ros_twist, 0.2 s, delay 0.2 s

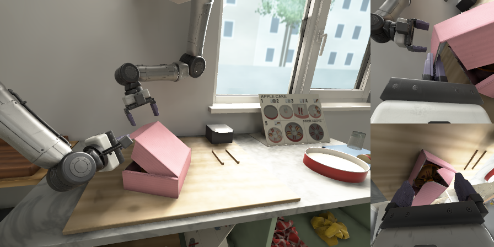R 133 -15 196, -27 -22 -94, -24 -93 29, 90. L 41 127 169, 39 -92 5, -30 -18 -94, 3. Base. Camera -425 363 378, 64 -71 -29, -74 -68 3

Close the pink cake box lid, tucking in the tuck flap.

right_twist: {linear: {x: -0.121, y: 0.040, z: 0.056}, angular: {x: 0.21, y: -0.53, z: -0.94}}
right_gripper: {position: 0.090}
left_twist: {linear: {x: -0.031, y: -0.015, z: -0.044}, angular: {x: -0.55, y: 0.94, z: -0.01}}
left_gripper: {position: 0.003}
cmd_vel: {linear: {x: 0.000, y: 0.000}, angular: {z: 0.00}}
